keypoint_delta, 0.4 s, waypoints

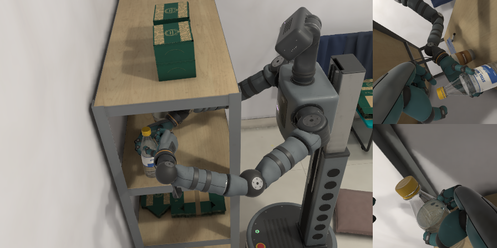R -211 910 946, -19 44 -88, -98 0 21, 53, tips 13 13 124, 21 79 125, 5 82 125, -13 82 122, -28 78 109. L -176 815 887, -69 31 66, -68 4 -73, 31, tips 15 -15 125, 15 -78 126, 7 -43 74, -10 -40 66, -21 -39 59. Camera 1030, -5 64 77, 100 8 0

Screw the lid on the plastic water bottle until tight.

R485485534489500503517500495t502525495i500488498m500491498r500495500l500500500 L499499483503501503497501497t500500500i500500500m500500500r500500500l500500499
